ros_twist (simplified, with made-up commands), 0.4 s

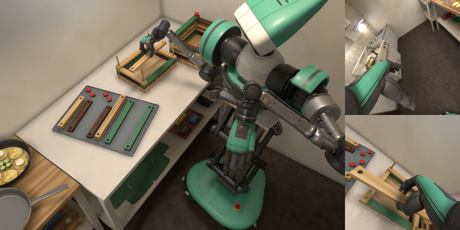R 104 -612 204, 1 1 -100, 21 -98 -1, 25, tips 15 26 124, 24 66 126, 6 67 125, -10 43 56, -22 42 51. L 409 198 450, 0 1 -100, -87 -50 0, 96, tips 15 12 123, 21 -106 124, 4 -106 125, -13 -107 122, -28 -104 102. Base. Camera 851 445 1244, -41 -48 -77, -74 67 -3

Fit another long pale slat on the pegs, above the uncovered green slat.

right_twist: {linear: {x: -0.106, y: -0.015, z: -0.008}, angular: {x: -0.02, y: 0.01, z: -0.08}}
right_gripper: {position: 0.010}
right_thumb: {thumb_x: 0.000, thumb_y: -0.004, thumb_z: 0.001}
right_index: {index_x: 0.000, index_y: 0.000, index_z: 0.000}
right_middle: {middle_x: 0.001, middle_y: 0.001, middle_z: -0.001}
right_ring: {ring_x: 0.000, ring_y: 0.000, ring_z: 0.000}
right_little: {little_x: 0.000, little_y: 0.000, little_z: 0.000}
left_twist: {linear: {x: 0.000, y: 0.000, z: 0.000}, angular: {x: 0.00, y: 0.00, z: 0.00}}
left_gripper: {position: 0.096}
left_thumb: {thumb_x: 0.000, thumb_y: 0.000, thumb_z: 0.000}
left_index: {index_x: 0.000, index_y: 0.000, index_z: 0.000}
left_middle: {middle_x: 0.000, middle_y: 0.000, middle_z: 0.000}
left_ring: {ring_x: 0.000, ring_y: 0.000, ring_z: 0.000}
left_little: {little_x: 0.000, little_y: 0.000, little_z: 0.000}
cmd_vel: {linear: {x: 0.000, y: 0.000}, angular: {z: 0.000}}
